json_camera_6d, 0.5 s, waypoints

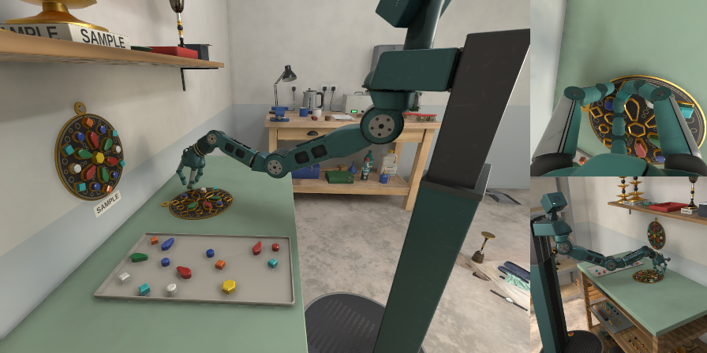R -323 30 1016, -31 85 42, 94 34 0, 19, tips 0 -17 152, 16 9 153, -16 9 153. Base. Camera 478, 0 -92 -40
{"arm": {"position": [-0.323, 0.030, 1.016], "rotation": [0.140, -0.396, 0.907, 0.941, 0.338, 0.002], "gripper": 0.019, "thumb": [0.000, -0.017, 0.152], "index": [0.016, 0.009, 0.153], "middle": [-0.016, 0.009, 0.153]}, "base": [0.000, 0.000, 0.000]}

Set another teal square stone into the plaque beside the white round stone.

{"arm": {"position": [-0.324, 0.037, 1.019], "rotation": [0.120, -0.398, 0.910, 0.944, 0.330, 0.020], "gripper": 0.004, "thumb": [0.000, -0.017, 0.152], "index": [0.008, 0.005, 0.149], "middle": [-0.008, 0.005, 0.149]}, "base": [0.000, 0.000, 0.000]}
